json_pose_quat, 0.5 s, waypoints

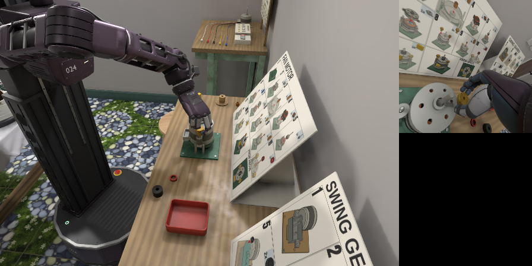R 557 17 112, 0 -1 -100, 94 -35 0, 28, tips 13 18 105, 20 59 106, 6 59 105, -8 34 54, -17 33 49. Base. Camera 825 -517 578, -35 69 -63, 89 45 0
{"arm": {"position": [0.557, 0.017, 0.112], "rotation": [0.003, 0.823, 0.568, -0.002], "gripper": 0.028, "thumb": [0.013, 0.018, 0.105], "index": [0.020, 0.059, 0.106], "middle": [0.006, 0.059, 0.105], "ring": [-0.008, 0.034, 0.054], "little": [-0.017, 0.033, 0.049]}, "base": [0.000, 0.000, 0.000]}

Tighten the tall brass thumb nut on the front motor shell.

{"arm": {"position": [0.556, 0.015, 0.111], "rotation": [-0.001, 0.446, 0.895, -0.003], "gripper": 0.030, "thumb": [0.013, 0.017, 0.104], "index": [0.020, 0.060, 0.106], "middle": [0.006, 0.060, 0.105], "ring": [-0.008, 0.034, 0.055], "little": [-0.018, 0.032, 0.050]}}
